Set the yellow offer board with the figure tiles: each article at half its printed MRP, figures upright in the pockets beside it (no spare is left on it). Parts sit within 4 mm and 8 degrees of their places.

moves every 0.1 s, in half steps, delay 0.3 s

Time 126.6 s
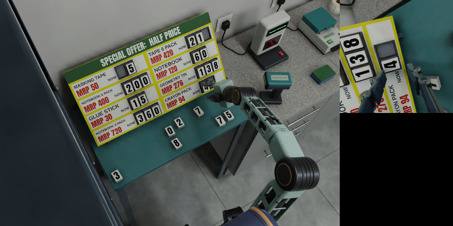C561 R546810450469579553541561432050e589729332

R475528467456494473500e483544596
R480532478461496476500
R484532484470496481500
R491526491481498489500
R497518498
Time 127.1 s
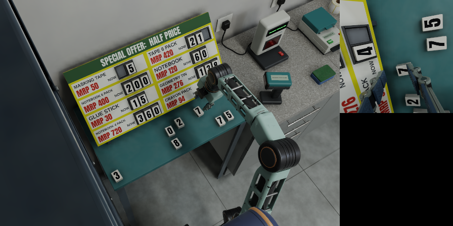C561 R539814440489598519554522419050e582735350

hold
R500504500500498500500
hold
R500500500500500500500
hold
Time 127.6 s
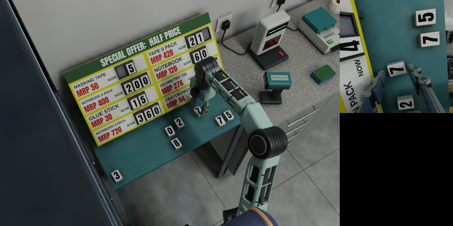C561 R537821437500600500557500418050e578741360

R500510500
R501520498
R501522498
R500518500
R500514500
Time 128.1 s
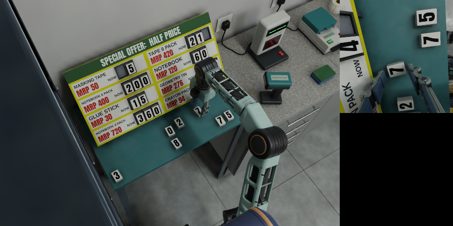C561 R537822437500600500557500418050e578741361

R500508500500500500482
hold
R500502500
hold
hold
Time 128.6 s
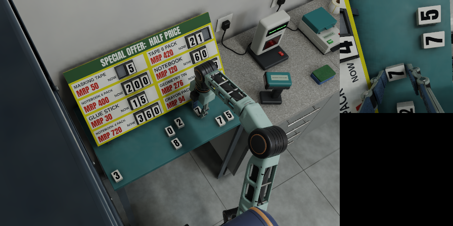C561 R537826437500600500557500418047e579741361

R500480500
R502458501502500501500
R509450508514502508500
R523458515528504516500e532462435
R535460527537504523500
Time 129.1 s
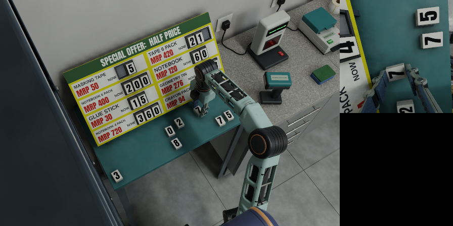C561 R537823437500600500557500418041e578741361

R542464535541504525500
R544470541543506526500
R546476544543506529500
R546484549543504529500
R545490550543504526500e561506470
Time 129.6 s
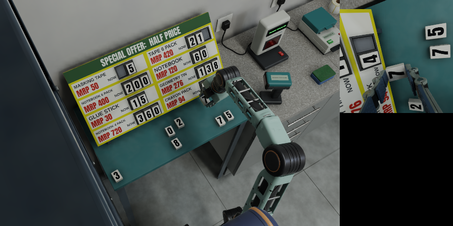C561 R545812444483594530551534421041e585732343

R534498549539504524500
R520506541531504522500
R507510529518502512500
R498508515
R495506504
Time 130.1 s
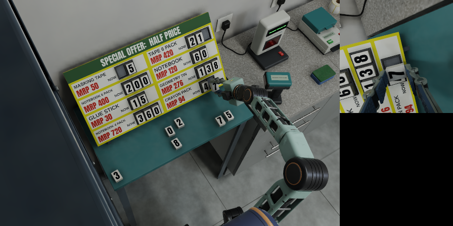C561 R556809456465569563535572440041e598731332

hold
hold
R500500500
R499500502
R494506506500502500500
R491512511
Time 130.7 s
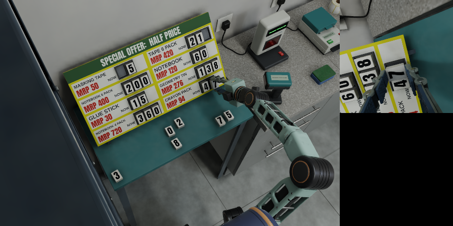C561 R556811459463565567532576444041e604734334

R490512513
R494512510
R496508507
R498504503501500498510
R499500502501500498509
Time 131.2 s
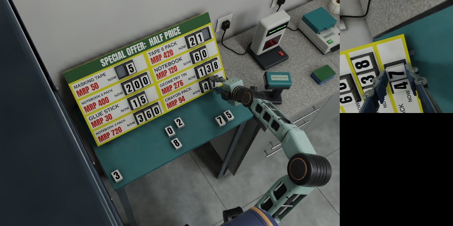C561 R554813461463565567532576444041e603735336

hold
hold
hold
hold
hold
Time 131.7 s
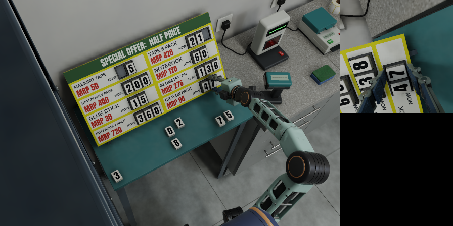C561 R554814463464565567532576444050e602735338

R506490490
R509478475498500499500
R494472453486500492500
R467476436471500486500
R437484424461500480500
R419496420455500477500e416480499
R407504420455500475500e445498524
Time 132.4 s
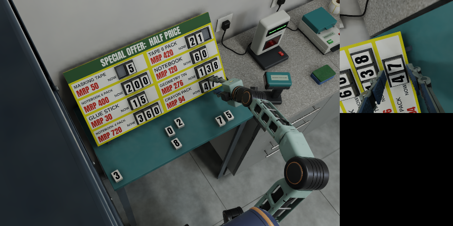C561 R553809455466571562535571439050e599731332

R407512420453502474500e463510553
R409524426453502474500
R409534433454502476500
R423544445459500479500
R444548462467500481500
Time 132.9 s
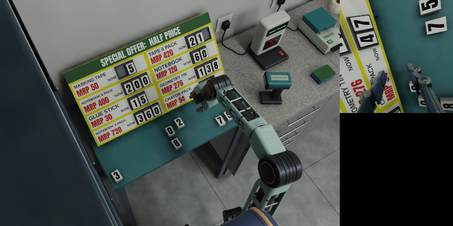C561 R531810434485595528546532417050e579727334

R470538481481500489500
R490522494
R501508498
hold
hold
